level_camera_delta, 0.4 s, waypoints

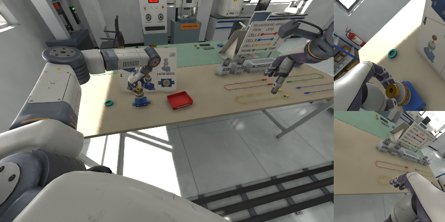R 384 235 353, 0 100 0, 37 0 93, 96, tips 15 -12 123, 21 106 124, 4 106 125, -13 107 122, -28 104 102. L -177 428 552, 1 100 0, 100 -1 10, 24, tips 16 -27 124, 23 -67 125, 6 -66 124, -10 -43 56, -22 -42 51. Head 22 49. Camera 1373, 0 75 66, 100 0 0

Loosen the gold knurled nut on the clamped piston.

R500500501500500500500 L499499502499421501507t499505500i500496500m500496500r500501500l500500500
